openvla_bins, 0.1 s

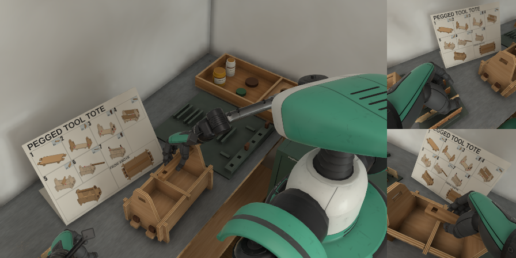R -61 111 1247, -19 86 46, -83 -40 40, 24, tips 16 31 125, 22 70 128, 3 69 128, -12 78 122, -28 80 109. L -271 307 1024, 38 39 84, 65 53 -54, 20, tips 15 -22 124, 15 -71 125, 6 -44 74, -10 -40 66, -21 -39 60. Base. Camera 1131, 0 -71 -70

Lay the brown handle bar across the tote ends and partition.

123 133 123 129 128 127 25 128 128 128 128 128 128 128 128 128 128 128 128 128 128 128 128 128 128 128 128 128 53 128 128 128 128 128 128 128 128 128 128 128 128 128 128 128 128 128 128
